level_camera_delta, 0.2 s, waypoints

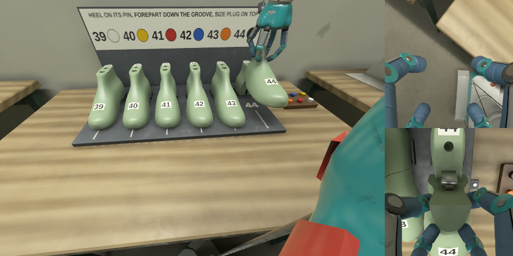R 220 133 479, 2 100 7, 78 4 -63, 36, tips 0 -26 122, 27 0 122, 0 23 122, -23 0 122. L -448 86 -58, -20 95 23, 4 -23 97, 65, tips 0 39 123, 39 0 123, 0 -39 123, -39 0 123. Base. Head -40 43. Camera 309, 0 68 73, 100 0 0

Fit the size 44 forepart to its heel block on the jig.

R500522500499500500485t500528484i461498474m502465475r535498474 L500500500500500500501t500499500i500500500m500501500r500500500 B500500500 E500500
